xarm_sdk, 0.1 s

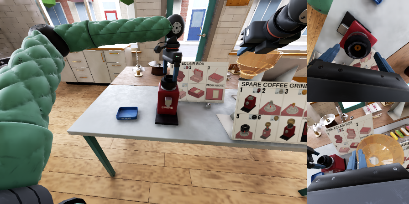R 627 -216 400, 80 3 -60, 3 -100 0, 7. L 690 51 264, 0 0 -100, 84 54 0, 104. Camera 146 17 479, 78 18 -60, 22 -98 0
right.set_servo_cartesian([626.8, -216.2, 399.9, -179.8, -53.0, 1.8])
right.set_gripper_position(51)
left.set_servo_cartesian([690.1, 50.8, 264.4, 179.8, -0.2, 122.6])
left.set_gripper_position(806)

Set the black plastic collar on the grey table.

right.set_servo_cartesian([626.9, -216.4, 400.0, -179.9, -53.1, 2.0])
right.set_gripper_position(0)
left.set_servo_cartesian([690.1, 50.5, 238.0, 179.9, -0.1, 122.7])
